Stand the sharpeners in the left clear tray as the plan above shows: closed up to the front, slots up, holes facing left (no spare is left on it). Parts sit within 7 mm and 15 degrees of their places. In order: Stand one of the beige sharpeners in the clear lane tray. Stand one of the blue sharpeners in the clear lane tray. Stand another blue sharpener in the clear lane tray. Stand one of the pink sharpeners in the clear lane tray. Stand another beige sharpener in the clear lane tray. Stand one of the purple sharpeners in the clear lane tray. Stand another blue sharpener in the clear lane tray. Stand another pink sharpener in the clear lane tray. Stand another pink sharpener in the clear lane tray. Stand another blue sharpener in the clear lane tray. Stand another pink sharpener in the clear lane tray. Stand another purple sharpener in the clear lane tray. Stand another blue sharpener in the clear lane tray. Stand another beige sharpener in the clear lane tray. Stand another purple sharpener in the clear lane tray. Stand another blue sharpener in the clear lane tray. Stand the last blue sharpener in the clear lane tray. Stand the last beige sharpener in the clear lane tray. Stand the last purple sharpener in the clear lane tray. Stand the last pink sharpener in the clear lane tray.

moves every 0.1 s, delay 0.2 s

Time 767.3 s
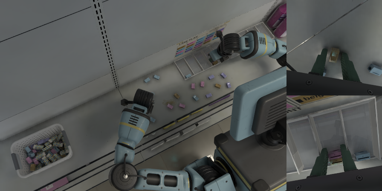C570 R594787404491598515588501547027e674749392 L503789331500600500532500595031e484729256

hold
R500500500
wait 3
R500500500500500500510 L500500500500500500482
R500500500500500500503
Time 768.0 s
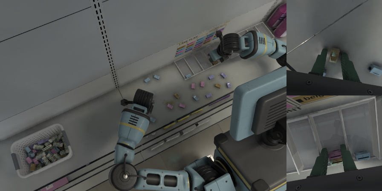C570 R594787404492599515588500547027e674748392 L503789331500600500532500595031e484729256

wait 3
L500500500500500500496
hold
hold
R500495500 L500493500
R500488500 L502485500500501500500
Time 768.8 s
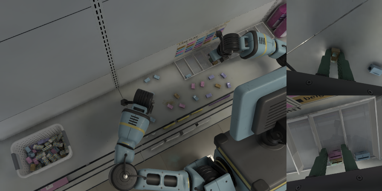C570 R594787404492599515588500547030e674748392 L503789331500600500532500595016e484729256

R500478500 L507477503500504497500
R499472498500499501500 L515476506500509494500
R496474493500496503500 L530482513502518488500
R492481485500491506500 L545491519503527482500
